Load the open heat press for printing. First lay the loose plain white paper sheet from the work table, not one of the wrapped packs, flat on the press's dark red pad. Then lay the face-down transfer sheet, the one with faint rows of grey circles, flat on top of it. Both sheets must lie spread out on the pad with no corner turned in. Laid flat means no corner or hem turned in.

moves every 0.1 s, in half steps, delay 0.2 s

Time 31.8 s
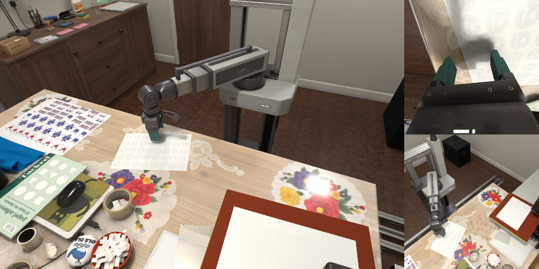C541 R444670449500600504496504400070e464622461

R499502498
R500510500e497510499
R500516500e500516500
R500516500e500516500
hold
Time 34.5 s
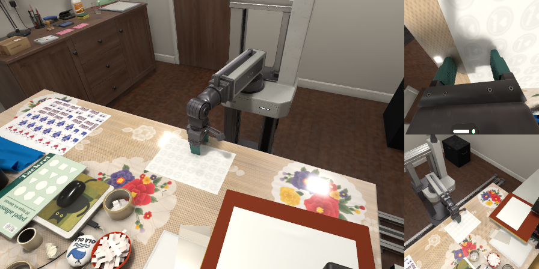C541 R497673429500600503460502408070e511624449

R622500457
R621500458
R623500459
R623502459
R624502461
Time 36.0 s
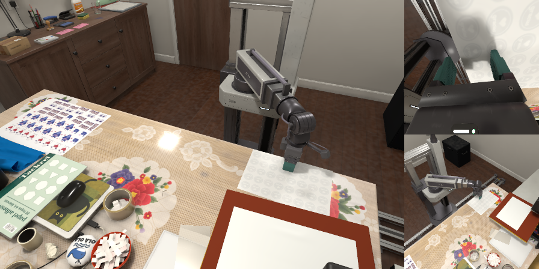C541 R583673409500600502460502408070e578624431

R597502498504498498500
R567502503494498501500
R542500507485500506500
R522496507473500510500
R510492506466500513500
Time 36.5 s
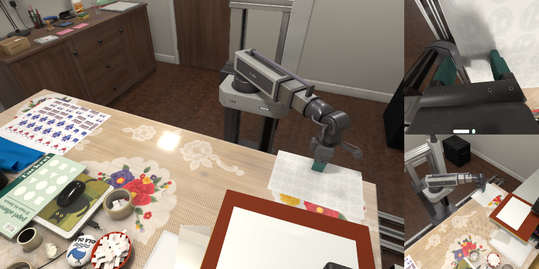C541 R606673409499600498461498408070e595625433

R503488505463498515500
R503482505461500516500
R503476505461500516500
R503472505461500516500
R501468506463500515500
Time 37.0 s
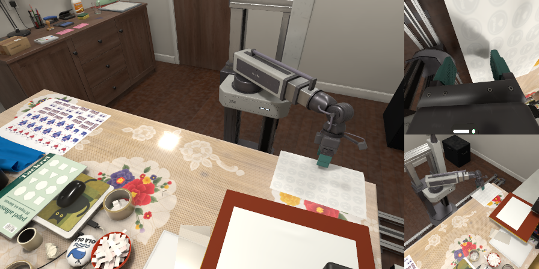C541 R608671410487595470463467413070e600624447

R503464505461500516500
R503460505461500516500
R503456505461498516500
R501452506461498516500
R503448505461500516500
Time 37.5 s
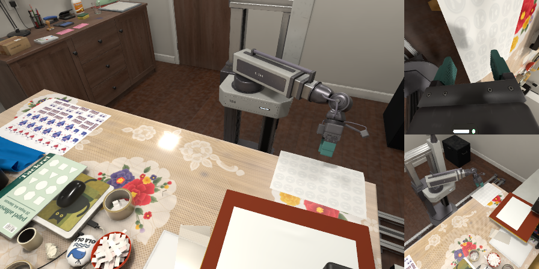C541 R608662412475578442469437429070e604624459

R503446505461500516500
R502448504465500514500
R501458502472500511500
R501472502481500508500
R500484500
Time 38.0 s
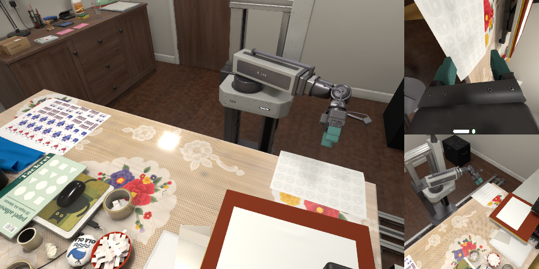C541 R609650413467553422479415451070e606624468

R500494500496500502500
hold
R500500500
hold
R500504500
R500516500e502516499
R500532500e502532499
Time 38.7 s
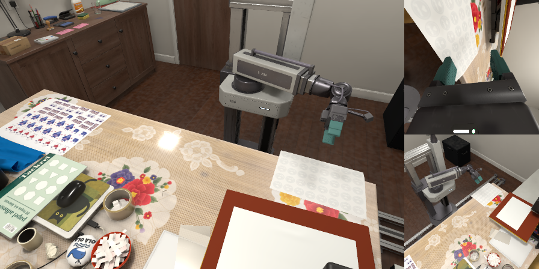C541 R609647413465547419481412457070e607624469

R500548500e501544497
R500560500e501550497
R500564500e501550497
R500560500e501550497
R500558500e502550499
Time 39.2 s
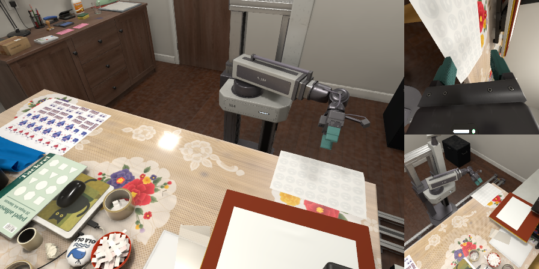C541 R609657413466548419481412456070e607634469

R500556500e502550499
R500554500e500550500
R500544500e501550502
R500528500e501534502
hold
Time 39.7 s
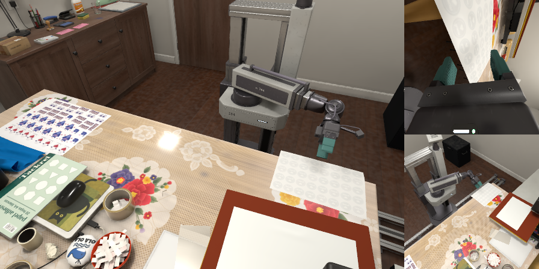C541 R609669413466548420481413455070e607647469

hold
hold
R500500500
hold
R498500496500500500460
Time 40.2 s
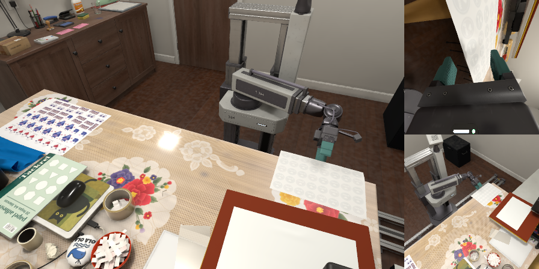C541 R609672413465547419481412456070e607649469

R491500487500500500460
R483500477500500500460
R478500471
R479500473500500500460
R486500482500500500460
R494500494498500501460
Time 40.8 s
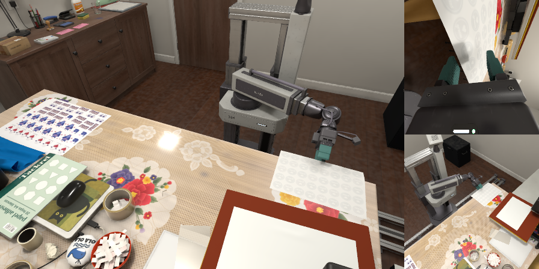C541 R605672408465547419481412456047e604649465

R500500500498500501462
R500500500
hold
hold
hold
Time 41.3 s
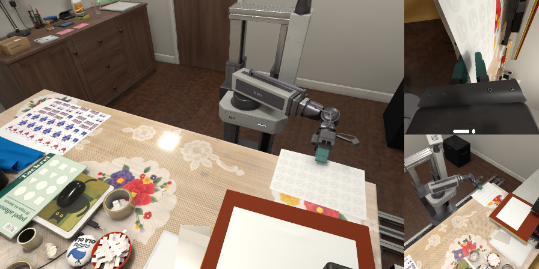C541 R604672407465547419482412457008e603649464

hold
hold
R497488495493500504500
R493472488485500506500
R487454471473500510500
R481440451466500513500
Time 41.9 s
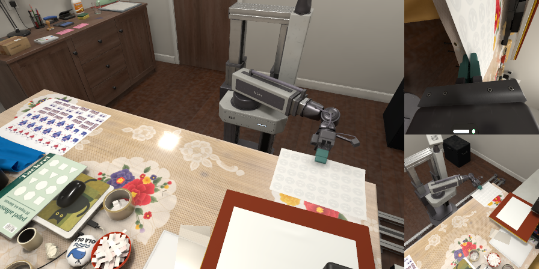C541 R604671407465544418483410459001e603649464

R474432434461500516500
R470426427458500518500
R470424427458500518500
R473424433458500518500
R475424436458500518500
